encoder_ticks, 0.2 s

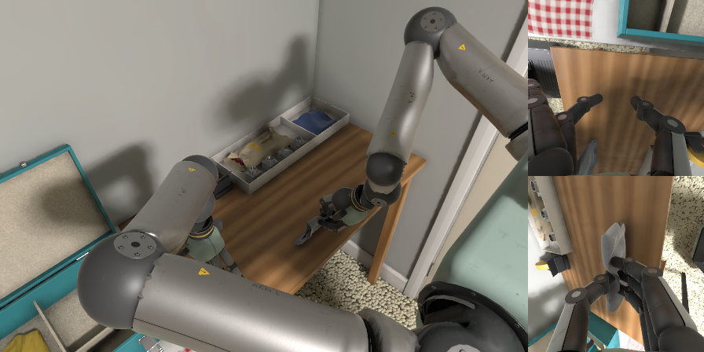R joints 114 13 -128 135 -66 -34 27, 458 -106 109, 54 -1 -84, -84 -1 -54, 0, tips 0 -9 146, 23 2 146, 0 9 149, -23 2 146. L joints 111 35 -123 100 -65 10 -27, 560 218 120, 6 -1 -100, 100 1 6, 39, tips 0 30 145, 23 -102 130, 0 -27 146, -23 -103 129. Torso joints 704. Base. Camera 96 459 886, 53 -49 -69, -70 -71 -3
3343,2198,588,3588,1294,1658,2360,0,0,-9,146,23,2,146,0,9,149,-23,2,146,3312,2450,647,3184,1310,2165,1746,39,0,30,145,23,-102,130,0,-27,146,-23,-103,129,704,0,0,2048

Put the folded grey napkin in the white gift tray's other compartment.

3369,2238,605,3569,1312,1704,2293,0,0,-1,143,23,1,146,0,1,147,-23,2,147,3312,2450,647,3184,1310,2165,1746,39,0,30,145,23,-102,129,0,-27,146,-23,-103,129,704,0,0,2048
